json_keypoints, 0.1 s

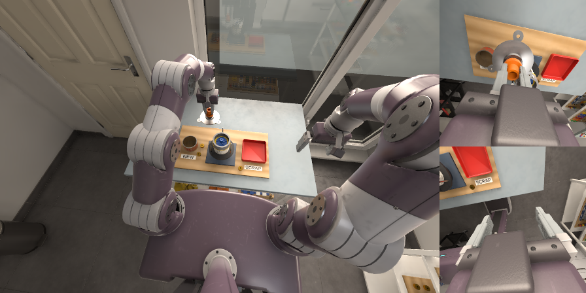R 332 -295 363, 0 0 -100, 0 -100 0, 94. L 563 129 252, 0 -1 -100, 0 -100 1, 25. Base. Head 7 60. Camera 9 8 882, 49 6 -87, 12 -99 0
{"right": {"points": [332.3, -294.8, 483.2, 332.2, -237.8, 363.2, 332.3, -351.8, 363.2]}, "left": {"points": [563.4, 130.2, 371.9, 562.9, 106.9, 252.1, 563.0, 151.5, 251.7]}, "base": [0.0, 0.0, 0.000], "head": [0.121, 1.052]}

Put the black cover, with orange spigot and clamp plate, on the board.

{"right": {"points": [331.8, -294.8, 483.2, 331.8, -237.8, 363.2, 331.9, -351.8, 363.3]}, "left": {"points": [580.6, 142.8, 316.8, 581.6, 132.0, 196.9, 581.7, 152.3, 196.8]}, "base": [-0.1, 0.2, 0.000]}
